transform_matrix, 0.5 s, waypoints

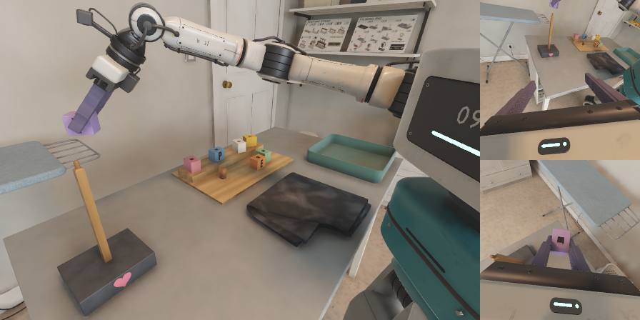R 763 -239 1095, 64 11 -76, 17 -99 1, 40. L 420 324 1051, 29 -82 -50, -80 -49 33, 128. Base. Camera 404 257 1254, 1 -90 -44, -100 -2 2
right matrix: 0.752 0.171 0.637 0.763 0.135 -0.985 0.106 -0.239 0.646 0.006 -0.764 1.095; gripper: 0.040
left matrix: 0.518 -0.804 0.292 0.420 -0.303 -0.492 -0.816 0.324 0.800 0.334 -0.499 1.051; gripper: 0.128
base: 0.000 0.000 0.000

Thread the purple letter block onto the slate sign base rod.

right matrix: 0.649 0.520 0.555 0.732 0.400 -0.854 0.332 -0.189 0.647 0.007 -0.762 1.115; gripper: 0.025
left matrix: 0.518 -0.804 0.292 0.420 -0.303 -0.492 -0.816 0.325 0.800 0.334 -0.499 1.052
base: 0.000 0.000 0.001
